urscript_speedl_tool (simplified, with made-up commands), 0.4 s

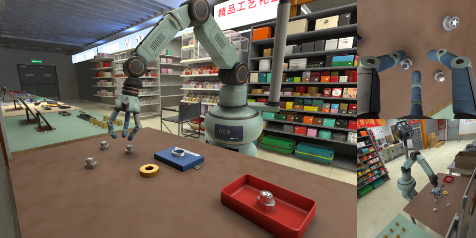R -207 192 649, -19 97 -14, -92 -13 37, 44, tips 0 -30 146, 26 15 147, -26 15 147. Base. Camera 280, 0 20 98, 100 1 0

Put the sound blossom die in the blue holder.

speedl(in_tool([-0.066, 0.249, 0.028, 0.22, -0.44, 0.61]), a=5)
rq_move(175)
set_thumb([0.000, 0.000, 0.000])
set_index([0.000, 0.000, 0.000])
set_middle([0.000, 0.000, 0.000])
set_base([0.000, 0.000, 0.000])
